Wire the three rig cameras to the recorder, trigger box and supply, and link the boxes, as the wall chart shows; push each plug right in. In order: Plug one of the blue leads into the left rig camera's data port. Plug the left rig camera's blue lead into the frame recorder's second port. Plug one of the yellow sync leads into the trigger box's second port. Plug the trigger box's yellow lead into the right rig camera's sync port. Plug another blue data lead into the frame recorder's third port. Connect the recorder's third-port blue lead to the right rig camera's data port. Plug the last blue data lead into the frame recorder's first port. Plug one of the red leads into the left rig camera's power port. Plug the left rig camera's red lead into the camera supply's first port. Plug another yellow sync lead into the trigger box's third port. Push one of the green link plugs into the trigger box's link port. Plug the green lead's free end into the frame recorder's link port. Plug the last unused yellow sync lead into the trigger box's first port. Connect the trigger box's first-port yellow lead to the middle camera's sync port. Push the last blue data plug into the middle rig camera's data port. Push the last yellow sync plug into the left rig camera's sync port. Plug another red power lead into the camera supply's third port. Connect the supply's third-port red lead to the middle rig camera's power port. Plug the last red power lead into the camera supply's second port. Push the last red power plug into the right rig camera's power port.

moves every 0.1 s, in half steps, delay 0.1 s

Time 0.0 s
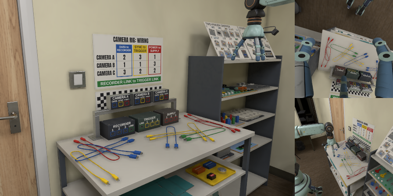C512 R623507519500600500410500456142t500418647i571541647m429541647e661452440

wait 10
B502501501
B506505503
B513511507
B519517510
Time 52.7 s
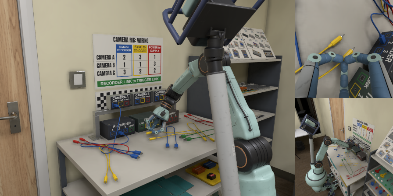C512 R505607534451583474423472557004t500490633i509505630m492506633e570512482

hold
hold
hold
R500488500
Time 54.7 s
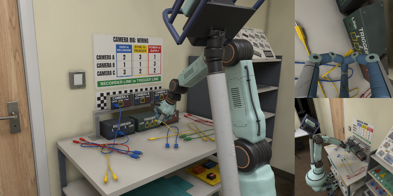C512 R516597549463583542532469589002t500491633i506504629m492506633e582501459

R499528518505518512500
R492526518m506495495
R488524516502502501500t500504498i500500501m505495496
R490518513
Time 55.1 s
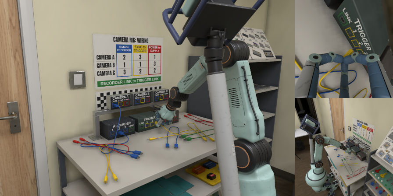C512 R516602552463579549545470584002t500491633i506504629m492506633e580502462

R493512508
Ri499500500
hold
R500500500
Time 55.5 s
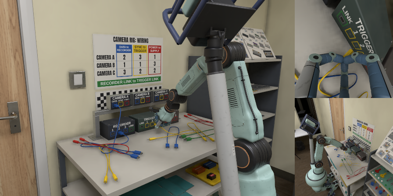C512 R514605554463579549545469584002t500491633i506504630m492506634e578503465

hold
R499500502
R496500507498500499500
R493502512497498498500
R494504510
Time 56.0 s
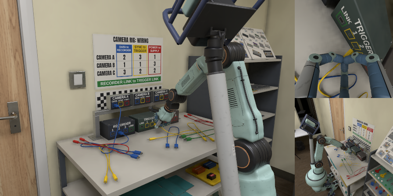C512 R514605555463579549545470584002t500491633i506504630m492506634e577504465

R498502508
R500502504
R500504504
R500506504
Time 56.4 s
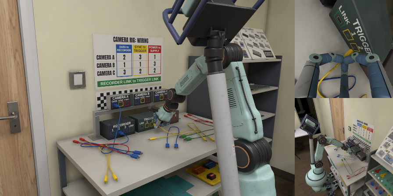C512 R513606557463580548544470584002t500491633i506504630m492506634e576504467

R502506505
R500504504
R497500505
R494498506
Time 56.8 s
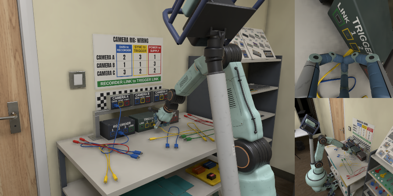C512 R513607558463580548544470584002t500491633i506504630m492506634e575505468

R493498508
Rt500505496i499499499m507494494
R495500504500500500500t500506496i498499499m508494494
hold
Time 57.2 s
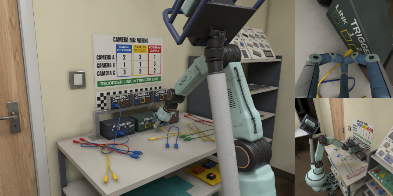C512 R513606559463580548544470585002t500491633i506504630m492506634e575505469

hold
R497500505t500507496i497498498m509493493
R493500508t500508495i496497497m510492492
R491500511
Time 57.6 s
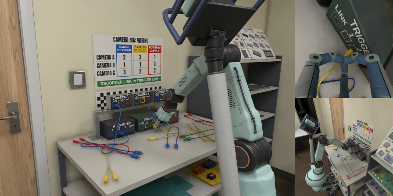C512 R512606559463580547544470585001t500491633i506504630m492506634e575505469

R490500513
R489500515i496498497
R487500515
R487500515
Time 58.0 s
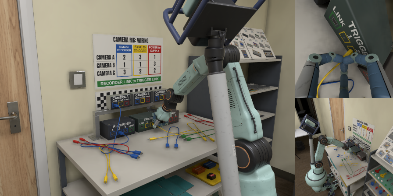C512 R511606560463580547544470585001t500490633i505503629m492506634e574506470

R488500516
R487500518
hold
hold
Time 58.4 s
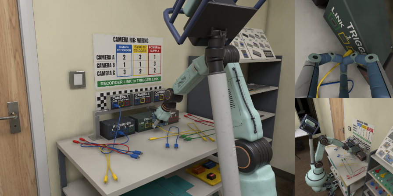C512 R511606560464580547544471585002t500489633i505503629m491505633e573506471

R492502509
R498502503
R500502500
R504502498
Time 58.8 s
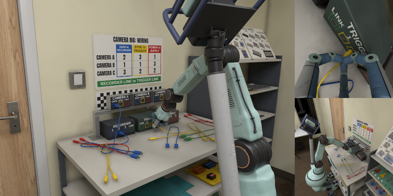C512 R511606560463580547544470585001t500490633i505503629m491506634e574506470

R504500498t500505496i500500499m507495494
R504500498t500497498i505503501m499499497
R503498495t500493500i509505503m494502499
R504494493t500492500m492503499
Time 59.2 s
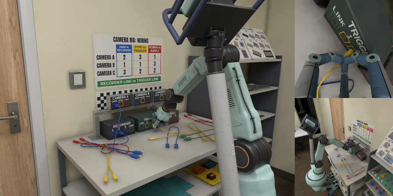C512 R512606560463580547544470585004t500489632i508505630m492506632e574506470

R507488492
R507482492t500498500m497501501
R507474492
R507472492
